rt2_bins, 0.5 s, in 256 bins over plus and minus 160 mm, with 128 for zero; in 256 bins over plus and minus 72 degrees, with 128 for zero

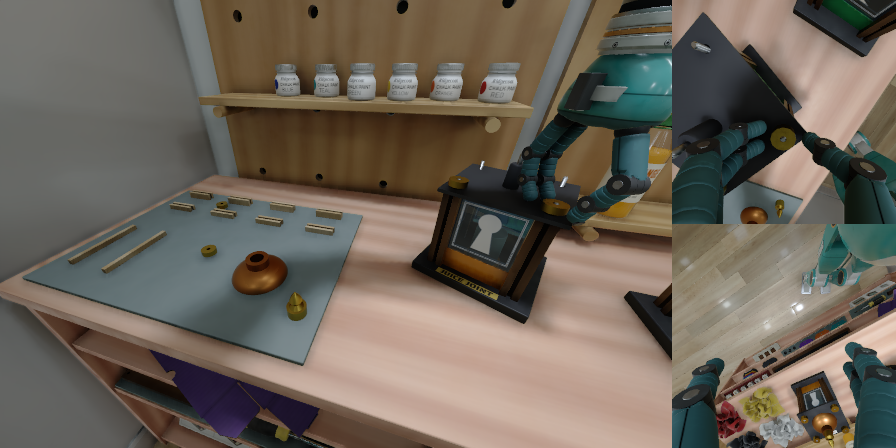R 270 -326 386, 0 0 -100, 0 100 0, 126, tips 0 -75 146, 12 74 147, -12 74 147. L 555 62 183, 0 0 -100, -65 -76 -1, 39, tips 0 28 145, 12 -27 147, -12 -29 146. Base. Head 45 32. Camera 172 63 317, 60 60 -53, 71 -71 0

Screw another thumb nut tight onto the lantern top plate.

0 128 128 128 128 128 128 0 128 128 128 128 128 128 128 128 128 103 161 136 127 129 139 178 128 128 128 128 128 128 128 128 128 128 128 128 128 128
